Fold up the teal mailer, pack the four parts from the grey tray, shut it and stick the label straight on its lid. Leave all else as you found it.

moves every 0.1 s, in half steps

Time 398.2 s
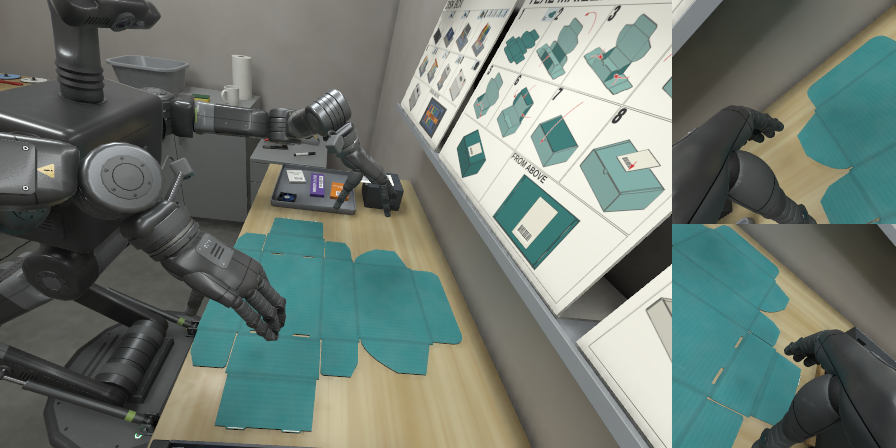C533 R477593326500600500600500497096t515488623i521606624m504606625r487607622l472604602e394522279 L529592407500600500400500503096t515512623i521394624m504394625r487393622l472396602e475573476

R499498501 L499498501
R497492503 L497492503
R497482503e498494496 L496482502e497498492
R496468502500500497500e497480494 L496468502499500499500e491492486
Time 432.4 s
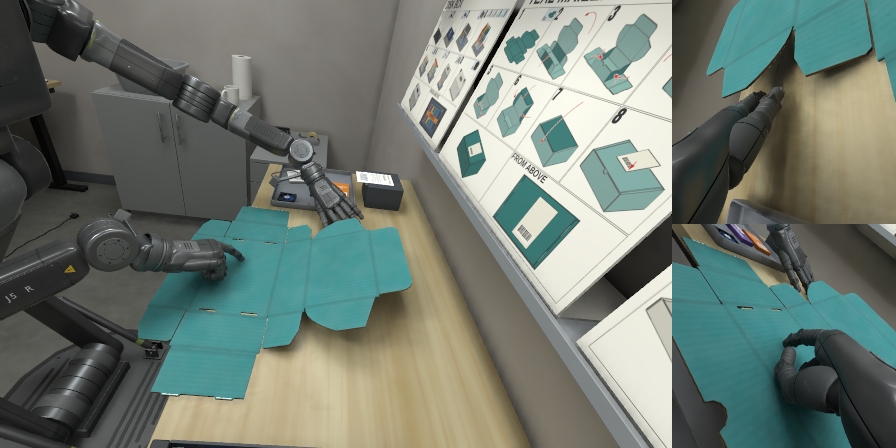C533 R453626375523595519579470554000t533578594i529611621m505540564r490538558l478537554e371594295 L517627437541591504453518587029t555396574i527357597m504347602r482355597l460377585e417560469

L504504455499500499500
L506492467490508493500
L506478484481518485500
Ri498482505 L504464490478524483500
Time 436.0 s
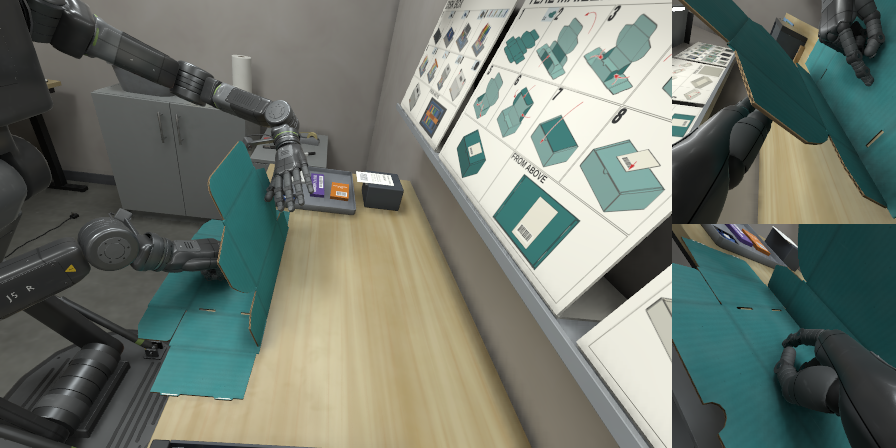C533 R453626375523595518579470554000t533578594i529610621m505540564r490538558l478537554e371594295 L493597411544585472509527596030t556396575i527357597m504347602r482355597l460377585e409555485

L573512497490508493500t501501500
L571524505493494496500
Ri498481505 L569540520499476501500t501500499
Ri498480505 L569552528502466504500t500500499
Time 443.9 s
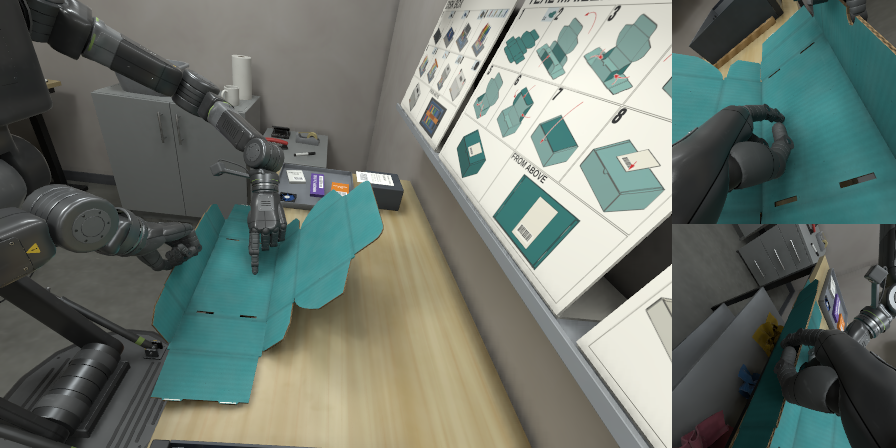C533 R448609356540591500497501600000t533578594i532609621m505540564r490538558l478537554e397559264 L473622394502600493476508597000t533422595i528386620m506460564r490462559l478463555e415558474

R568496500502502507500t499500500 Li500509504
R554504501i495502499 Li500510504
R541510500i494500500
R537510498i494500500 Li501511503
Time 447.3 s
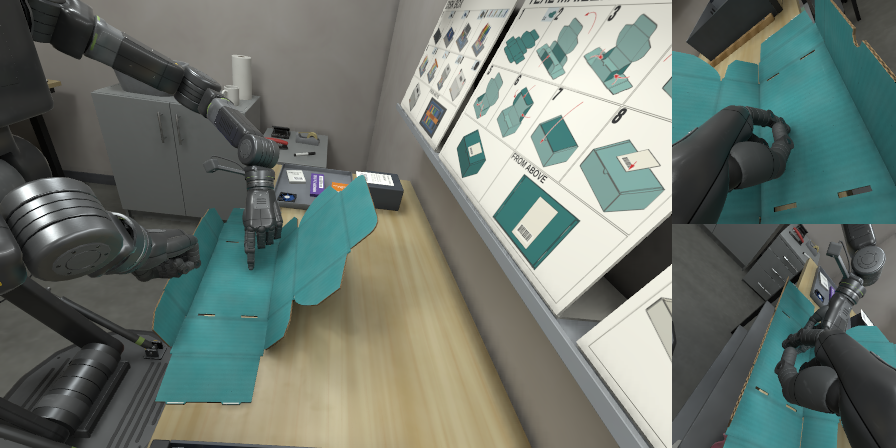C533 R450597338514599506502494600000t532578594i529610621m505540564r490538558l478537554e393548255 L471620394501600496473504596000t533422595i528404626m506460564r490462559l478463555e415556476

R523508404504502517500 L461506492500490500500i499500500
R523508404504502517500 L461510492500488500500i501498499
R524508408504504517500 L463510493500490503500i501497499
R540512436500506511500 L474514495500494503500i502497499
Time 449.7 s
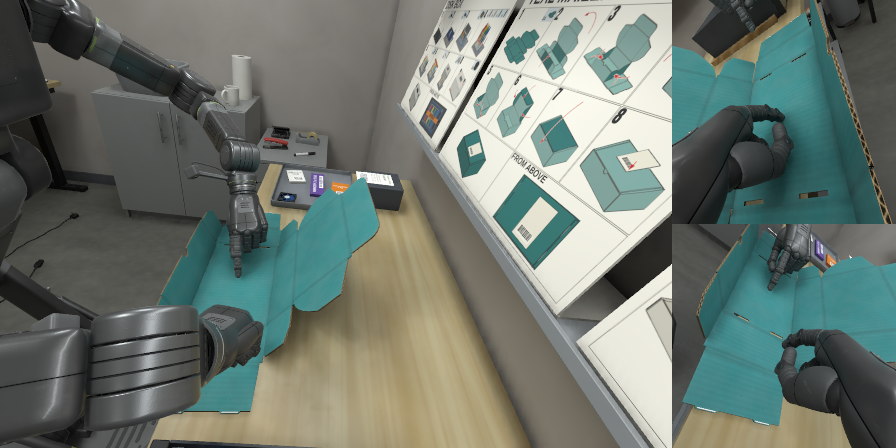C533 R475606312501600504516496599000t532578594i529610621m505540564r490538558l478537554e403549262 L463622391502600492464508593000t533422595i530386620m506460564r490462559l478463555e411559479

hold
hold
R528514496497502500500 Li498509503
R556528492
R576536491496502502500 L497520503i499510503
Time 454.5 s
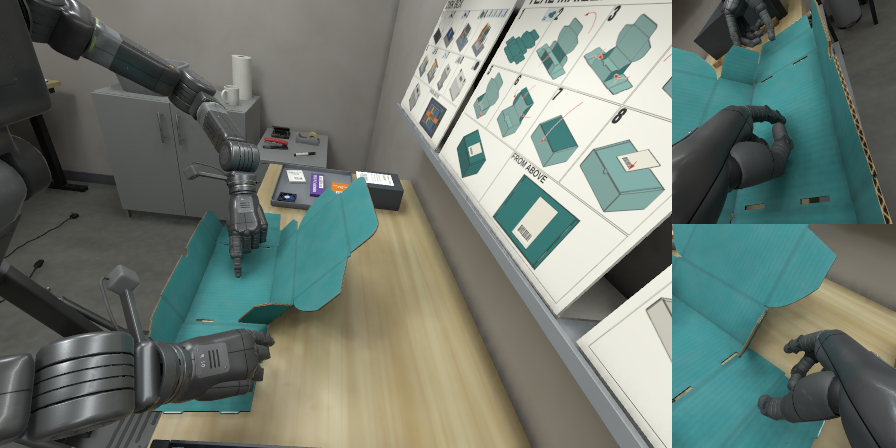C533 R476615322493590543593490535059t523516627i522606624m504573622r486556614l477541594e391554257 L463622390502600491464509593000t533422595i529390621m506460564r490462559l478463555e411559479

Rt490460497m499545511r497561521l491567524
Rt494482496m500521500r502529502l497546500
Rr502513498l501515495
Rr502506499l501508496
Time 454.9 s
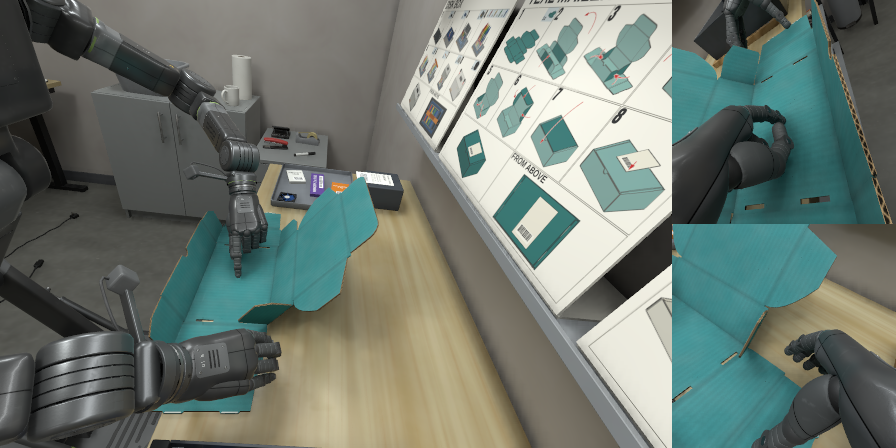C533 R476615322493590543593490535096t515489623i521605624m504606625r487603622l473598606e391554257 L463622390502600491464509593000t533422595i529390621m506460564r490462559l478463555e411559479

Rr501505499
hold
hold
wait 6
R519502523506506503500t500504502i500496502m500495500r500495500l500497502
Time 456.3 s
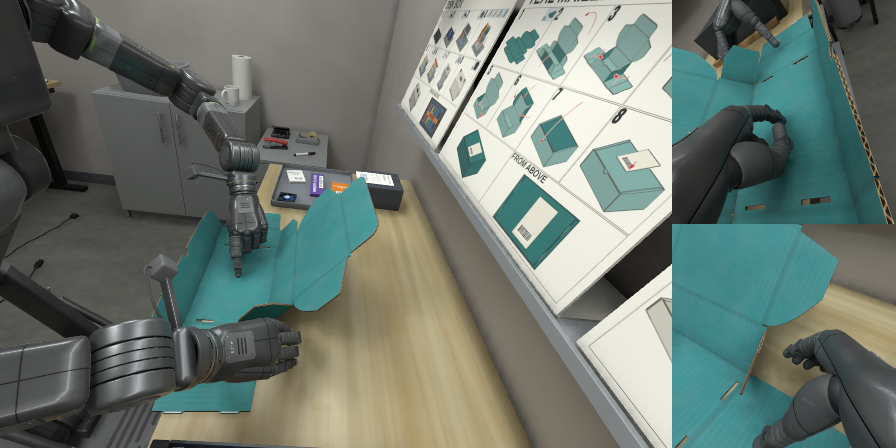C533 R484616332495585552596491525094t515492624i521602626m504601625r488602622l472601604e398558264 L463622390502600491464509593000t533422595i529391621m506460564r490462559l478463555e411559479

R512502558527510506500
R498502555531508507500 L493522510
R494500554530508506500
R486500539524512498500
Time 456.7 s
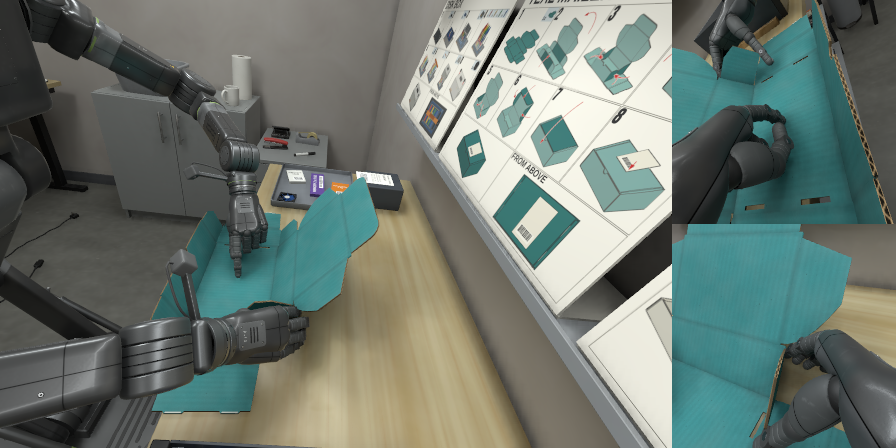C533 R486616343495573568598491517094t515492624i520601626m504601625r488602622l472601604e398565269 L463622390502600491464509593000t533422595i529390621m506460564r490462559l478463555e411559479

R477498525517518491500
R470496515512520487500
R465496517511520485500i502500500e453524489
R464496519512520484500i502498501
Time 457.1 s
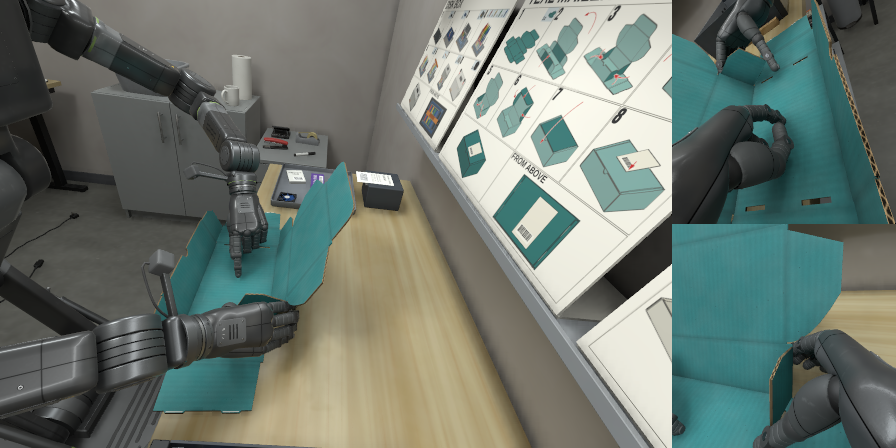C533 R482615346510566575598482503095t514492624i520604625m504601625r488602622l472601604e391568267 L463622390502600491464509593000t533422595i529391621m506460564r490462559l478463555e411559479

R465498520511520485500
R477504514507514490500i502496501 Li498517505
R488510510501508493500i502494502
R495514509500504494500
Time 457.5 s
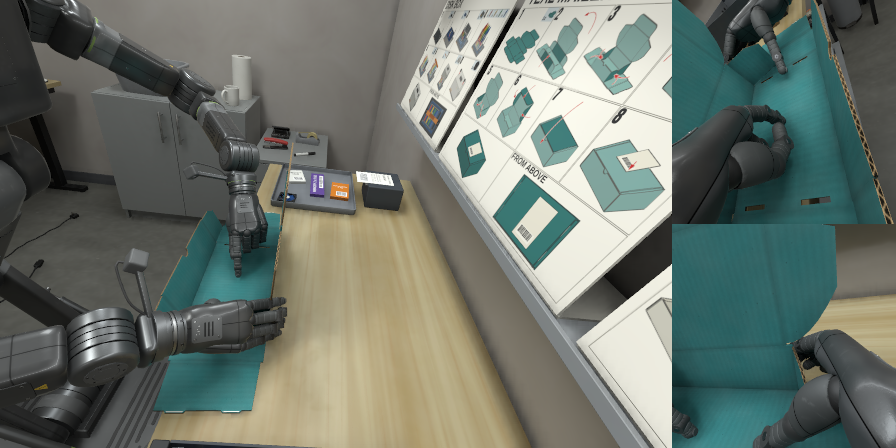C533 R478615348523560577596475491095t514492624i521603625m504601625r488602622l472601604e378580273 L463622390502600491464509593000t533422595i528390622m506460564r490462559l478463555e411559479

R496516507i501495501
R497514506499500499500
R499508504499500499500
Li499517504
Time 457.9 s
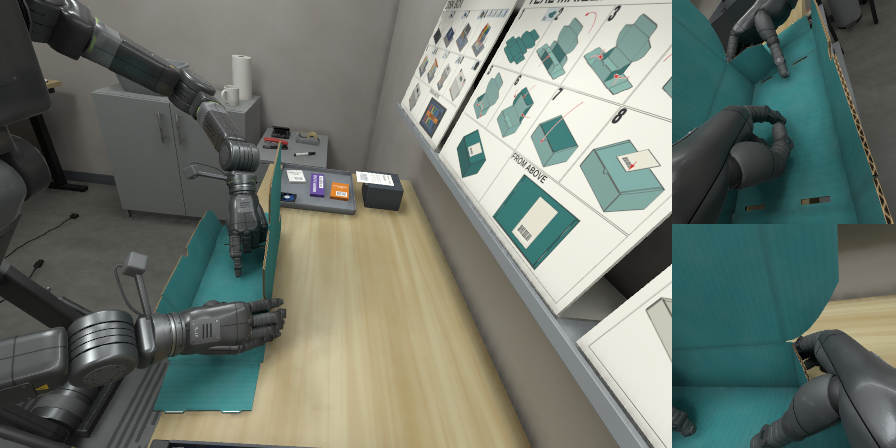C533 R477616348525559577596473489093t517492625i522599626m504601625r488602622l472601604e377582274 L463622390502600491464509593000t533422595i528390622m506460564r490462559l478463555e411559479

Rt497500500i499499501
R499506504t496500500
R499508504i499499501
R499514504t495500499
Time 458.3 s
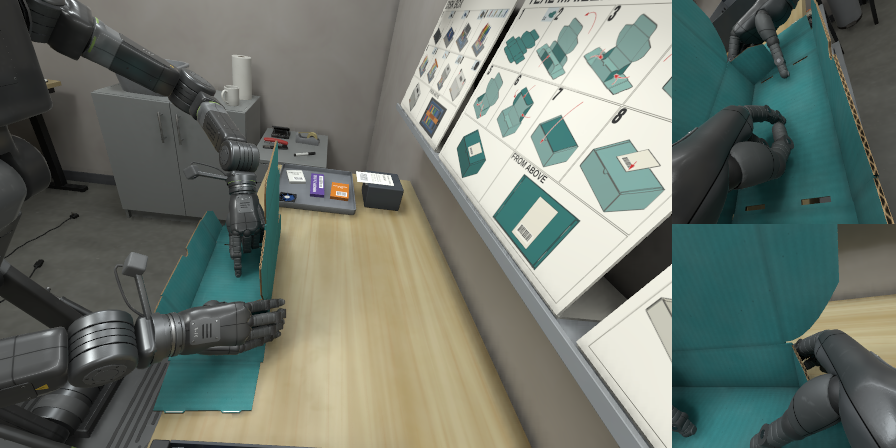C533 R478617348525559577596473489094t518492624i521601626m504601625r488602622l472601604e377582275 L463622390502600491464509593000t533422595i529391622m506460564r490462559l478463555e411559479

R497516503t497503500i499500500r500496500l500497501
R496518504t497508502i500499500m500498500
R497518506t496510502i500498500l500498501 Li499516504
Rt495506501i500498500
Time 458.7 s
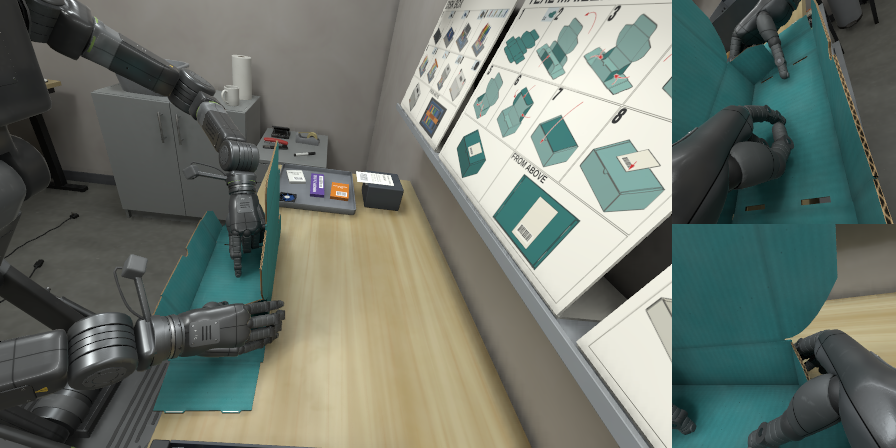C533 R477617348525559577596473489091t521494625i521601626m504600625r488598622l472598605e378581274 L463622390502600491464509593000t533422595i529391622m506460564r490462559l478463555e411559479

Rt494504500m500499500r500498500l500499501
Rt493501500r500497500l500498501
Rm500499500
Rt493500500l500498501 L495520509
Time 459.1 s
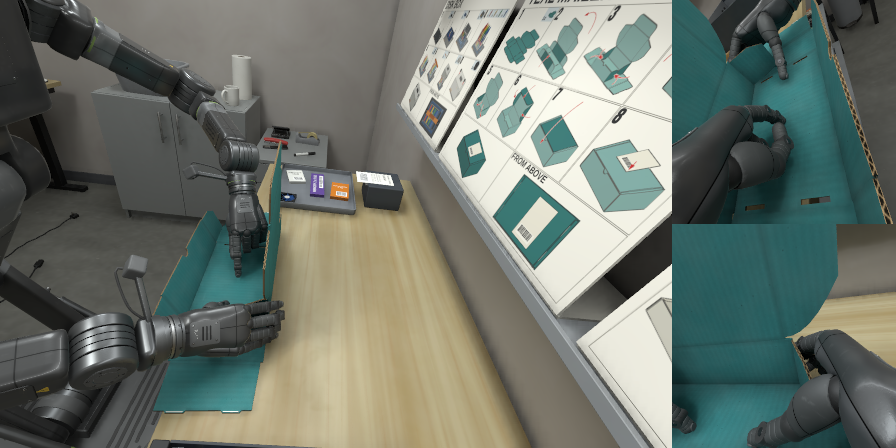C533 R477618349525559577596474489089t522496625i521600625m504599625r488595621l472597606e378581274 L463622390502600492464509593000t533422595i529390621m506460564r490462559l478463555e411559479

R499514504 L495504509i499516504
R499518504i500500501 L496484513
L496478540509504502500
R497518506 L495480571504508501500i499511502
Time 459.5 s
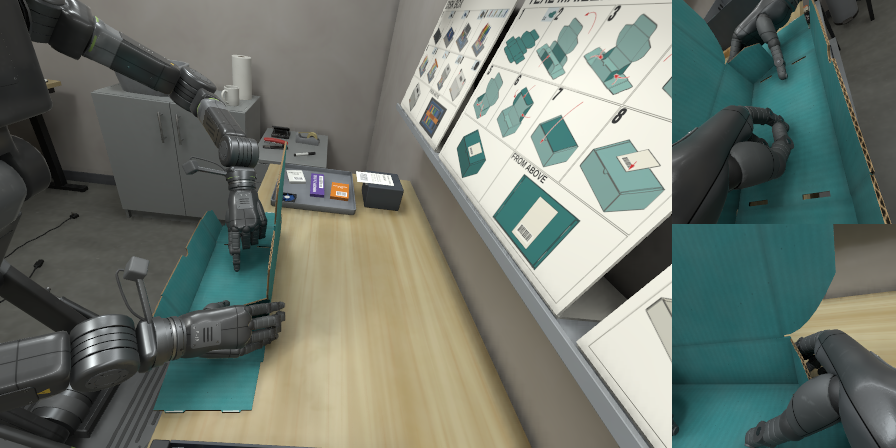C533 R478618348525559577596474489090t524495625i521602625m504599625r488595621l472595607e378581274 L462620393501600495465505594000t533422595i528404625m506460564r490462559l478463555e411558481

Rt491500500 L493484591500510500500i500495499
R496518507 L491486595499510499500i501490498
L493488594497510500500i501488497
R496520504 L494488592497510500500i501490497
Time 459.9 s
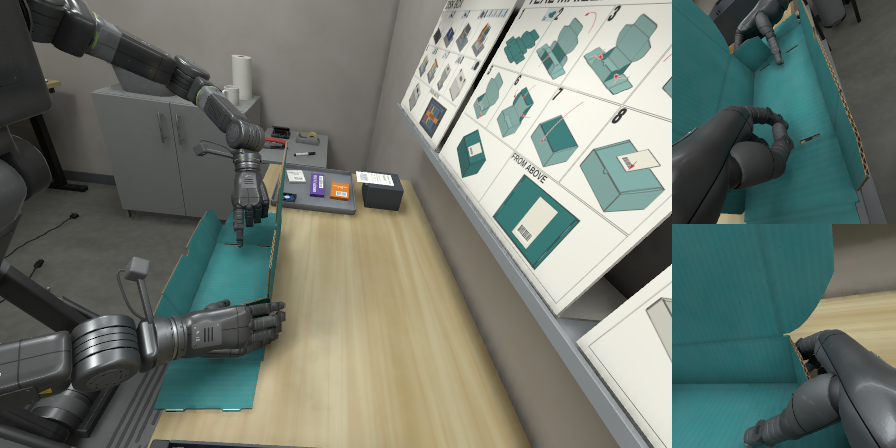C533 R478618349524559577596474489090t526495625i521602626m504599625r488595621l472595607e379581274 L461617411501600494471506596000t533422595i528397623m506460564r490462559l478463555e403553491

L494488592497508500500
L491488590499510499500e462474538
R496518504i500499500 L484496580499514501500e466478531
R496520504 L475504566499520501500e471486522
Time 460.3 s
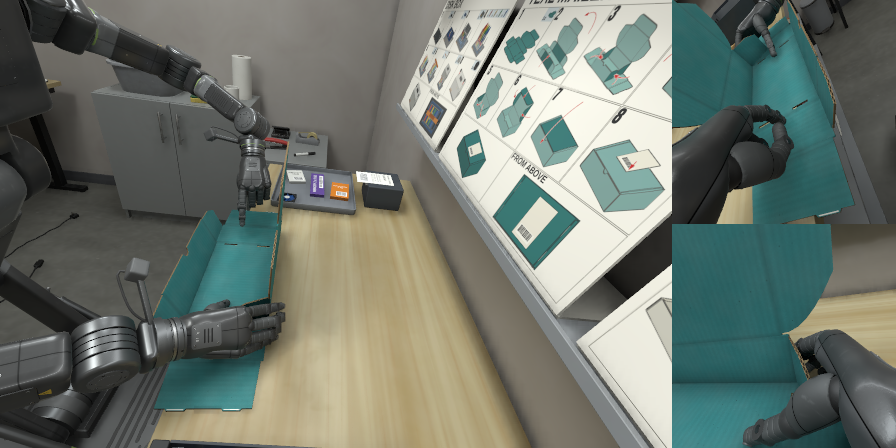C533 R478619348524559577596474489089t527496625i521601626m504599625r488595621l472595607e379580273 L458615429501600492478508597000t533422595i529391621m506460564r490462559l478463555e395548499

L470510557497524500500e474494517
L467510551497526500500
R496520504 L455516535499518501500
R496522504 L441518511
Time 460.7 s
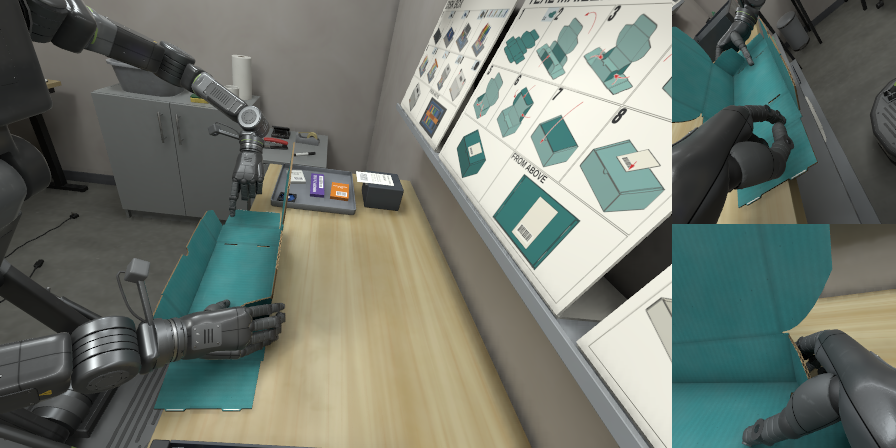C533 R478619348524559577596474489089t527496625i521601625m504599625r488595621l472595607e379580273 L451617438500600491493509599000t533422595i529391621m506460564r490462559l478463555e390547502

L432522497
L433520490500500500500
L459520471493500499500
L494514451487500499500
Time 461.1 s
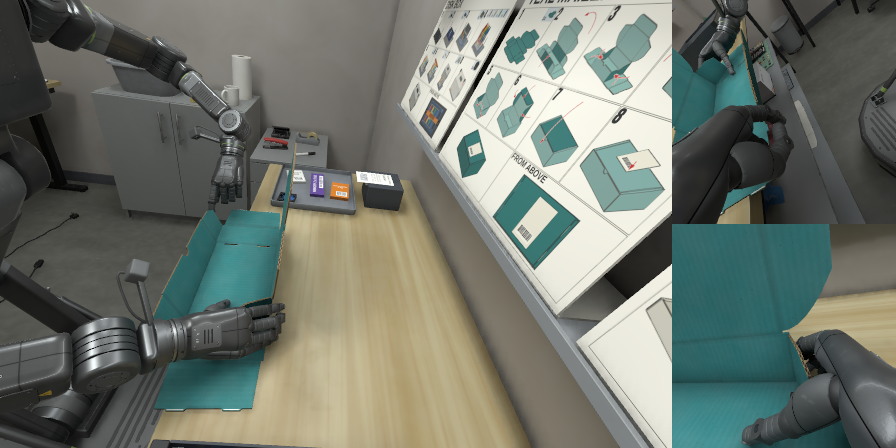C533 R478619348524558577596474489089t528496625i521602625m504599625r488595621l472595607e380580273 L440621437500600491494509599000t533422595i529391621m506460564r490462559l478463555e383546506

R497522506 L543500456487500499500
R497524506 L582482472e554520468
L592474473
L575476457
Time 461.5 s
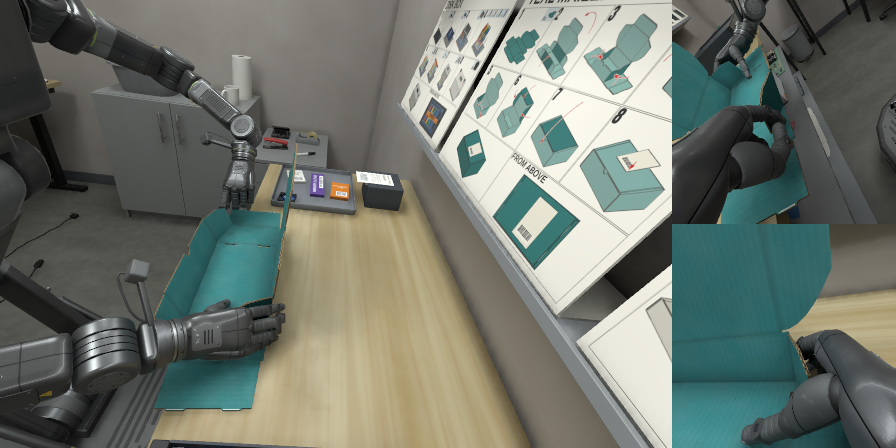C533 R478619348524558577596474489089t529496625i521602625m504599625r488595621l473595607e380580273 L451619429501599484494516599000t533422595i529391622m506460564r490462559l478463555e392551500

L550484437
L531490425i499499500
L508498429i499498499
L489506441
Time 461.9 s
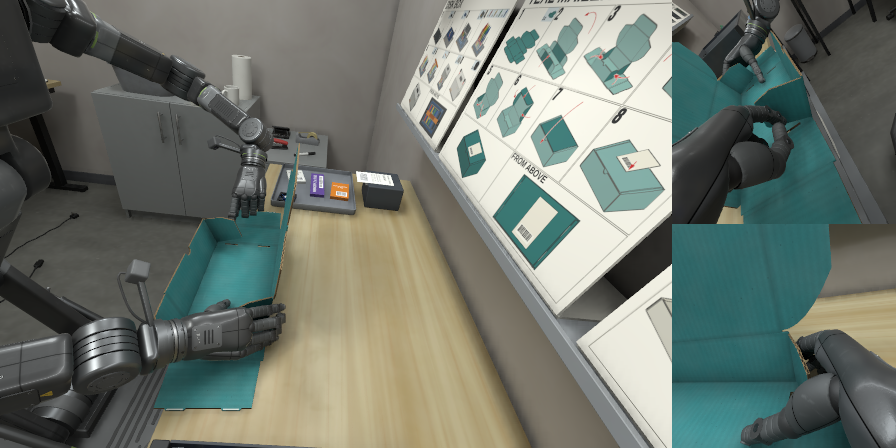C533 R478619348524558577596474489090t529496625i521602625m504599625r488595621l473595607e380580273 L458617415501599484494516599000t533422595i529392622m506460564r490462559l478463555e400554492

L477510451i500497499e508504491
L474510457
L483506471i501497499
L494502492
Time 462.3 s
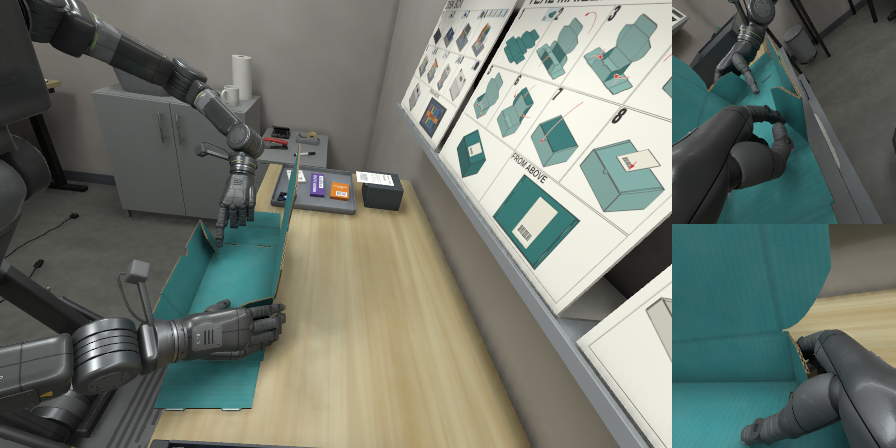C533 R478619348524558578596474489090t529496625i521602625m504599625r488595621l473595607e380580273 L453619407501599484494516599000t533422595i528390621m506460564r490462559l478463555e402555491

L517494526
L535488562
L528490588
L507496596499498501500i500501501
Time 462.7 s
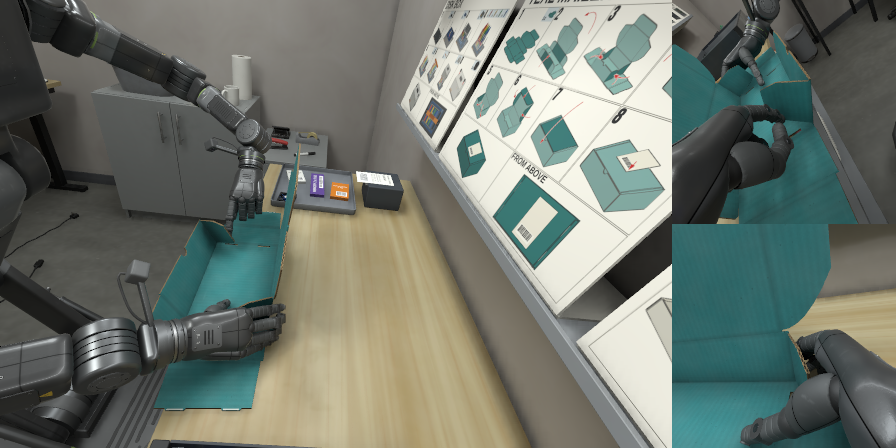C533 R478619348524558578596474489090t529495625i521602625m504599625r488595621l473595607e380580273 L457617416501599484494516599000t533422595i529388621m506460564r490462559l478463555e400554493

L515502587503490503500
L540504569507480504500i500502501
L560504555510472507500i500501500
L565504554510470507500e518486495
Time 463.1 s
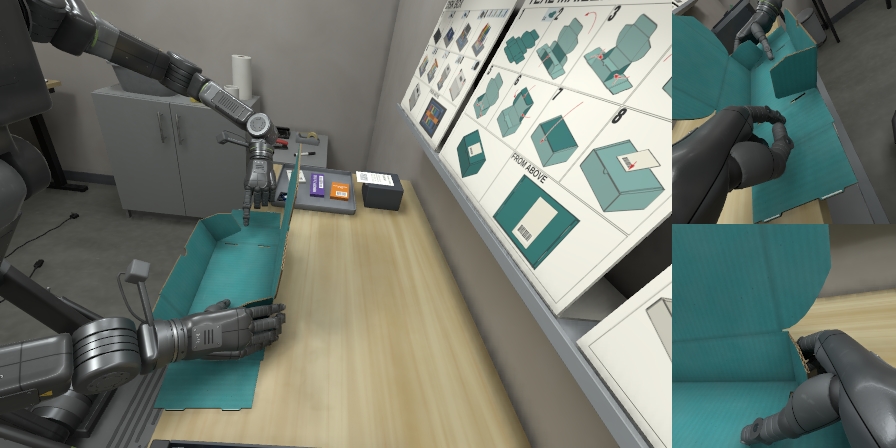C533 R478619348524558577596474489090t529496625i521602625m504599625r488595621l473596607e380580273 L463618431500599487482512598000t533422595i529390622m506460564r490462559l478463555e398552496

L563502552509470505500
L564502548509470505500
L573506529507480504500
L579508505
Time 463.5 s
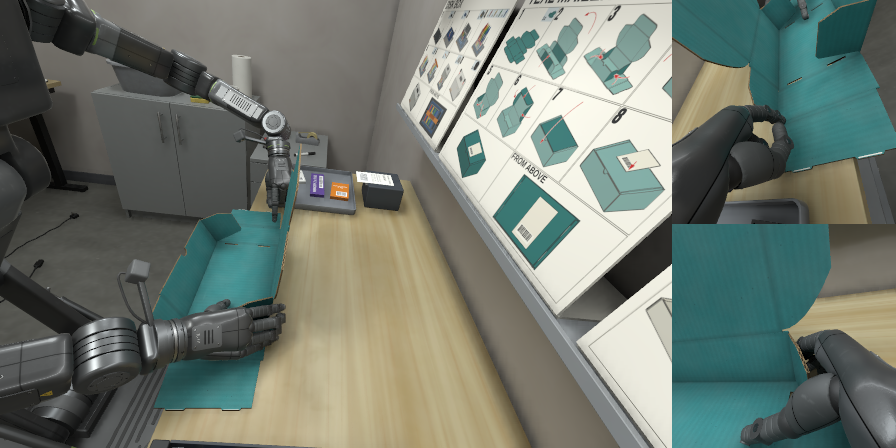C533 R478619348524558577596474489090t529496625i521602625m504599625r488595621l473596607e380580273 L476618440498600493464506593000t533422595i529390621m506460564r490462559l478463555e403550493

L557506473
L519500452
L470498456
L434500472500498497500e462490541
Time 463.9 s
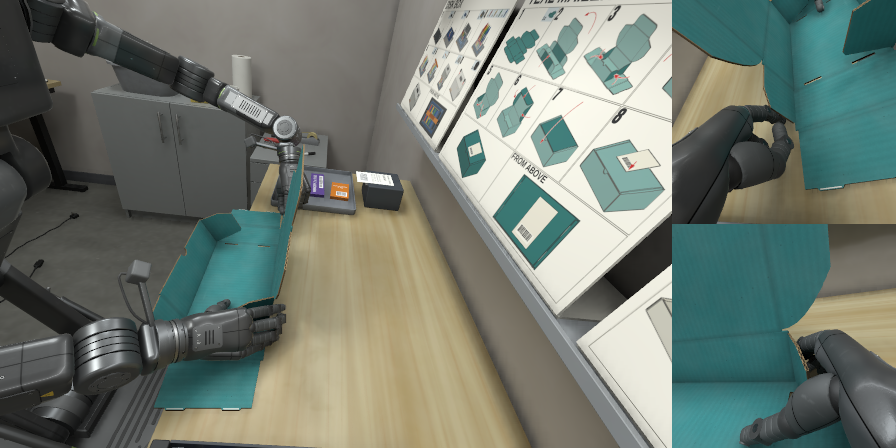C533 R478619348524558578596474489090t530495625i521602625m504599625r488595621l473596607e380580273 L481619433498600493464505593000t533422595i529390621m506460564r490462559l478463555e408552488

L430502482496494496500
L444502478491488492500
L461500475488486489500
L465498473488484489500
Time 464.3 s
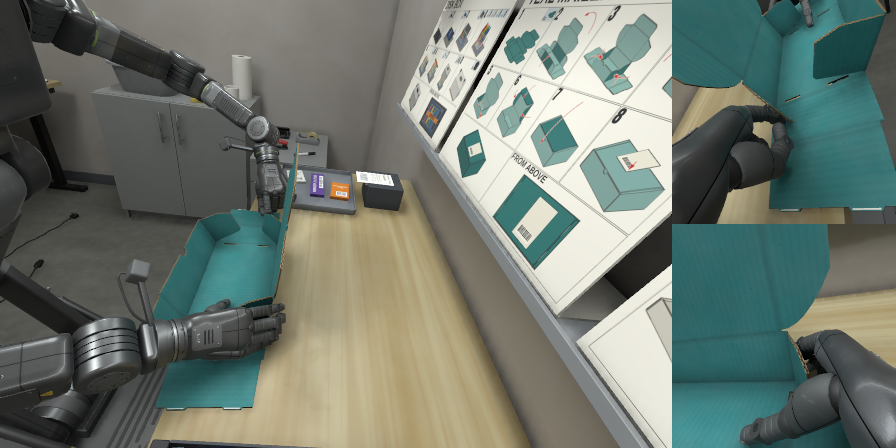C533 R478619348524558577596474489089t530495625i521601625m504599625r488595621l473596607e380580273 L470619429503599489458511590000t533422595i528390621m506460564r490462559l478463555e398551496

L469492472494482495500i501500500
L472486466500476500500
L474482463503474503500
L474480460503472503500
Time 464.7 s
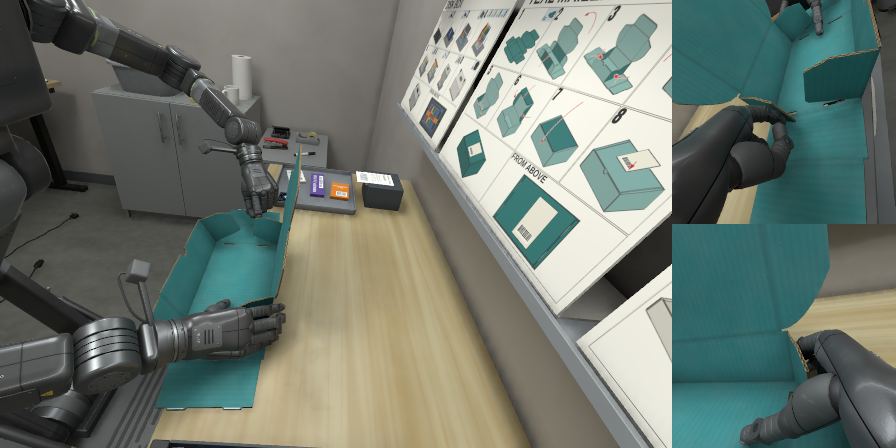C533 R478619348524558577596474489090t530495625i521601625m504599625r488595621l473596607e380580273 L464617423507599489445513582000t533422595i528391622m506460564r490462559l478463555e395549499

L480480460504470504500i501499499
L487480458506466508500
L491480457507462510500
L494480456509460508500
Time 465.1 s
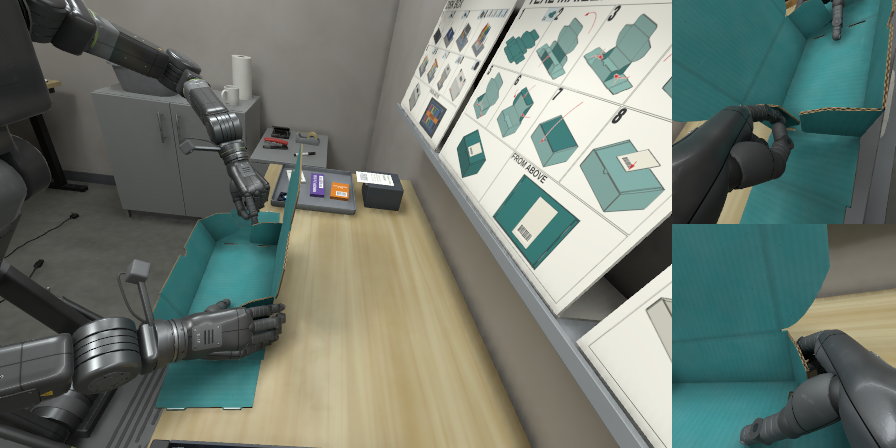C533 R478619348524558577596474489090t530495625i521601625m504599625r488595621l473596607e380580273 L460613415505600494428508569000t533422595i529392621m506460564r490462559l478463555e396552497

L500484459509462508500i501499500e527530465
L507488463506464508500e532526462
L511492464505466507500
L511494464503466506500i500497499
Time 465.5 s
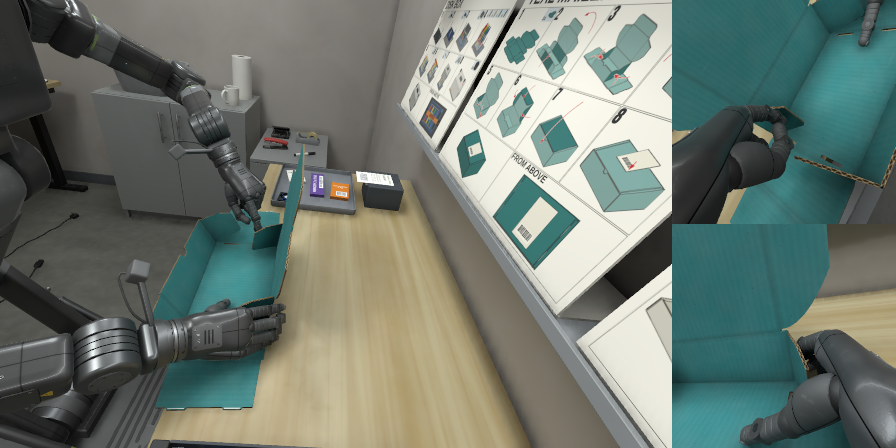C533 R478619348524558577596474489090t530495625i521602625m504599625r488595621l473596607e380580273 L460611407500600499413501549000t533422595i530392622m506460564r490462559l478463555e402558489

R496522504 L513494468502470504500
L516498474501474501500
L520500478501478501500i500497499
L520500481500478500500
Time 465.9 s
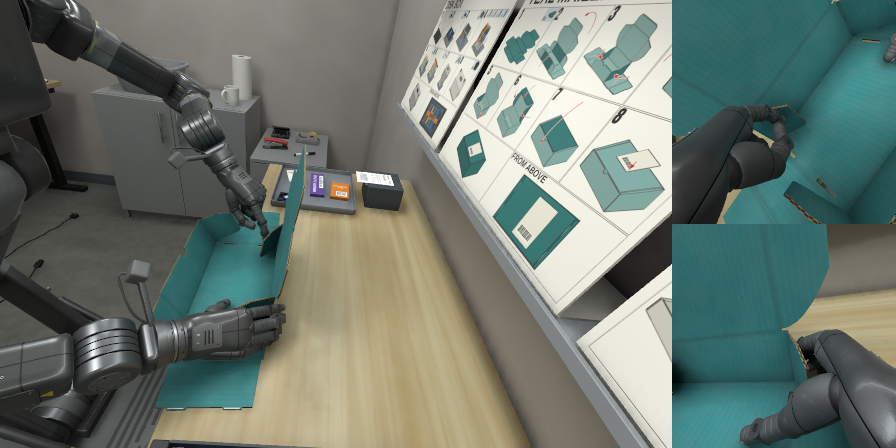C533 R478619348524558578596474489090t530495625i521602625m504599625r488595621l473596607e380580273 L463610402498600500405499531000t533422595i529390621m506460564r490462559l478463555e406563481

L515498487500486500500
hold
R495522506
Li500499500
hold
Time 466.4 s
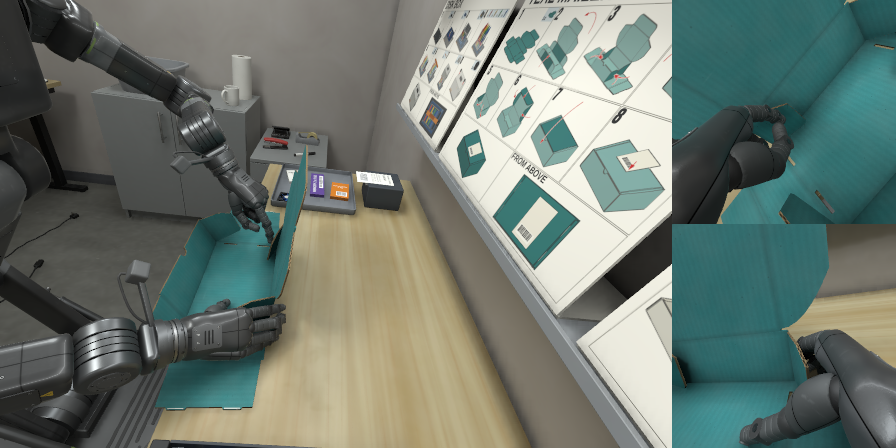C533 R478619348525558578596474489090t530495625i521602625m504599625r488595621l473596607e380580273 L465610400498600500403499525000t533422595i529389621m506460564r490462559l478463555e408564478

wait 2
Li500498499
L502502504
hold
Li500499499
hold
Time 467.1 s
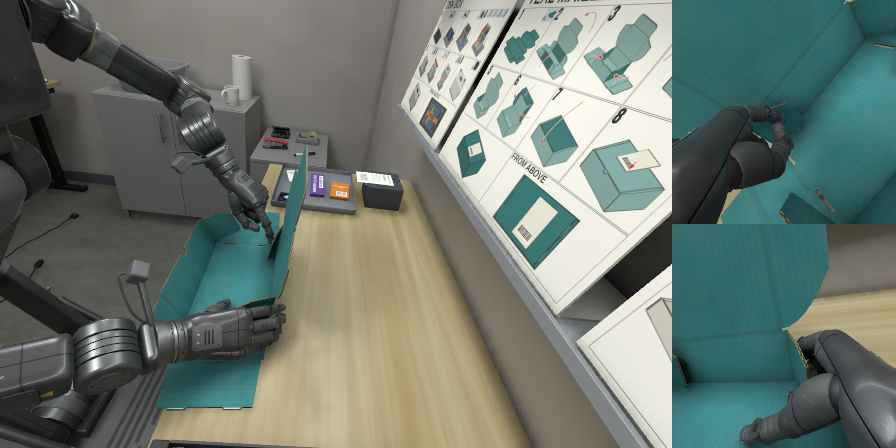C533 R478619348524558578596474489090t530495625i521602625m504599625r488595621l473596607e380580273 L465610400499600500403499525000t533422595i529389621m506460564r490462559l478463555e408564478

Li499500500
hold
L493500510500506500500
L477500528500520500500i500501500
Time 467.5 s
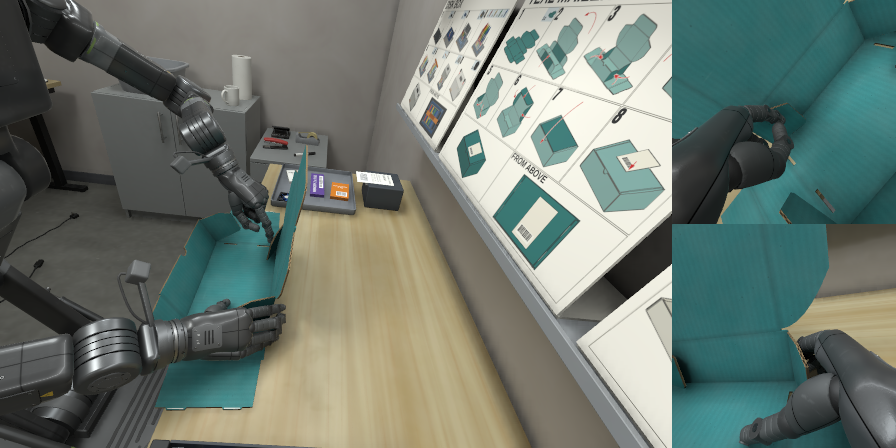C533 R478619348524558578596474489090t530495625i521602625m504599625r488595621l473596607e380580273 L464610400499600500404499527000t533422595i528390621m506460564r490462559l478463555e407564479

L465502547499532499500
L466506558495538493500
L476510568492536488500
L486514574491530483500
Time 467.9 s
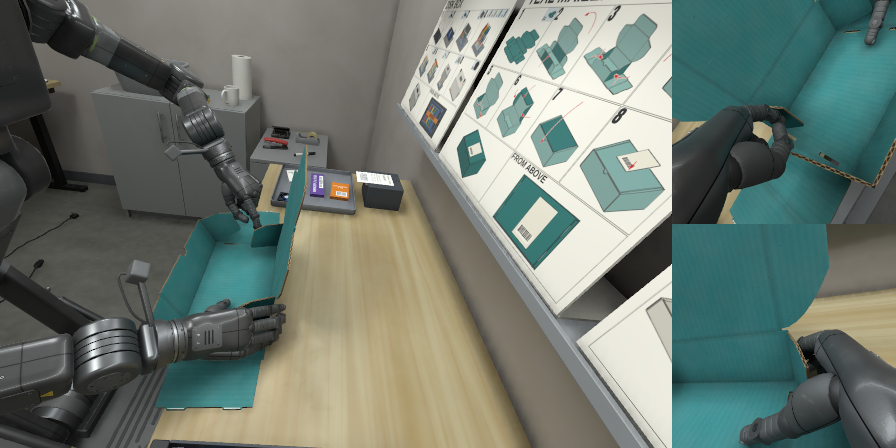C533 R478619348524558578596474489090t530495625i521602625m504599625r488595621l473596607e380580273 L459611409502600498411502545000t533422595i528391621m506460564r490462559l478463555e397558493

L487510570489518479500
L477506546488500478500
L468500523488484475500
L465496511488478475500
